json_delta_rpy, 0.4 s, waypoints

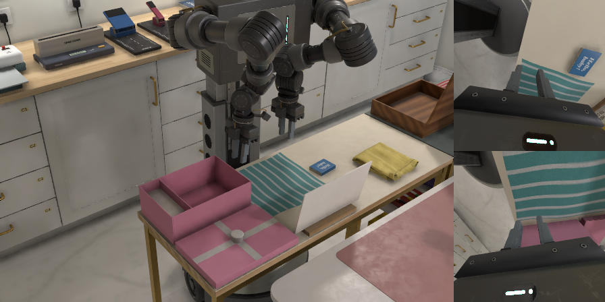R 287 -183 87, 3 -12 -99, 97 25 0, 30. L 230 33 86, 0 0 -100, 97 25 0, 30. Base. Camera 1597 -894 1053, -75 38 -54, 46 89 -1

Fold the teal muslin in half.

{"right": {"position": {"x": -0.2, "y": 0.6, "z": 0.2}, "rotation": {"roll": -0.1, "pitch": 0.0, "yaw": 0.0}}, "left": {"position": {"x": -0.2, "y": 0.5, "z": 0.0}}, "base": {"forward": 0.0, "left": 0.0, "turn_left": -5.9}}
